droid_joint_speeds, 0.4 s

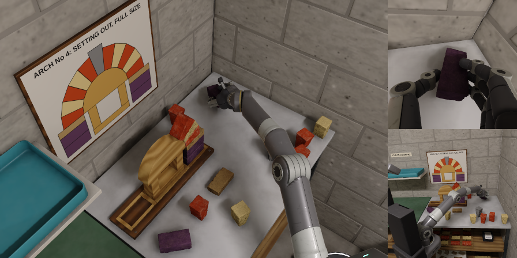R joints 16 58 15 49 -15 27 64, 1002 -131 81, 78 -3 -63, 11 -98 18, 51, tips 0 -35 175, 30 22 175, 0 39 179, -30 34 178. Torso joints 563. Base. Camera -118 476 1376, 59 -25 -77, -40 -92 -1

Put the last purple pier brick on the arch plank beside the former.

[0.01, 0.00, 0.02, -0.01, 0.01, 0.01, -0.02, 0.76, 0.000, 0.000, 0.000, 0.000, 0.000, 0.000, 0.000, 0.000, 0.000, 0.000, 0.000, 0.000, 0.000, 0.000, 0.000, 0.000]
